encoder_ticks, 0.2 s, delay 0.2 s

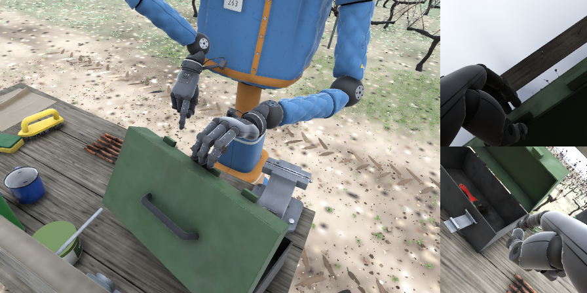R joints 89 10 -142 125 -164 78 -42, 340 -73 213, 9 1 -100, 99 14 9, 0, tips 35 77 95, 30 110 120, 6 40 64, -13 37 60. L joints 12 19 -32 96 115 21 -95, 581 132 320, 83 -17 -54, -53 11 -84, 24, tips 17 -27 123, 25 -68 124, 6 -68 124, -14 -68 121. Torso joints 666. Camera 943 337 713, -69 -32 -65, -48 88 7
3058,2164,427,3472,182,2939,1568,0,35,77,95,30,110,120,6,40,64,-13,37,60,2183,2266,1686,3143,3358,2282,970,24,17,-27,123,25,-68,124,6,-68,124,-14,-68,121,666

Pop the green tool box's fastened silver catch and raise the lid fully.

3059,2165,427,3472,182,2938,1568,0,35,77,95,29,109,121,6,40,65,-13,37,60,2276,2330,1587,3157,3606,2385,836,28,17,-26,123,25,-71,124,6,-71,124,-14,-71,121,666
